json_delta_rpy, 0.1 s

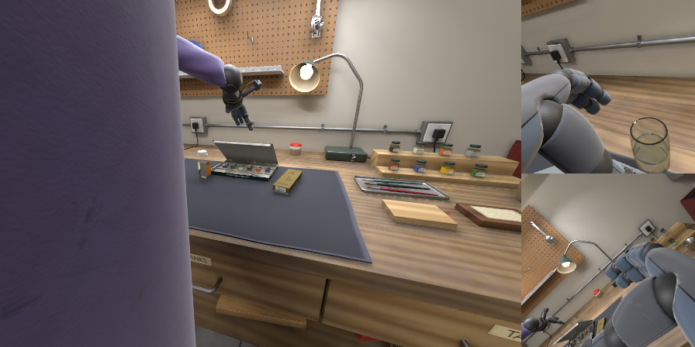R 450 -116 385, -28 96 -8, 96 27 -3, 83, tips 17 -11 104, 26 92 107, 7 92 107. L 495 720 185, 44 11 -89, -2 -99 -13, 83, tips 17 11 104, 26 -92 106, 7 -92 106. Head 60 21. Camera 199 82 258, 46 81 -37, 87 -50 0

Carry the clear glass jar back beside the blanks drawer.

{"left": {"position": {"x": 10.9, "y": 10.4, "z": -9.5}, "rotation": {"roll": -0.7, "pitch": -0.7, "yaw": 1.4}}}
